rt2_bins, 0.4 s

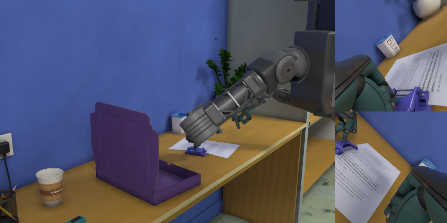R 538 -20 843, 6 6 -100, 71 70 8, 0, tips 21 44 81, 17 48 124, 6 43 74, -10 40 66. L 519 254 791, 33 -11 -94, -89 28 -35, 0, tips 21 -44 80, 17 -47 124, 6 -43 74, -10 -40 66. Base. Camera -901 1185 1374, 85 -47 -24, -49 -87 -1

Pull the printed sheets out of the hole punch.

0 128 128 128 128 128 128 255 128 128 128 128 128 128 128 128 128 128 128 128 127 128 157 129 129 131 255 128 128 128 128 127 128 128 128 128 128 128 128 128 128 128
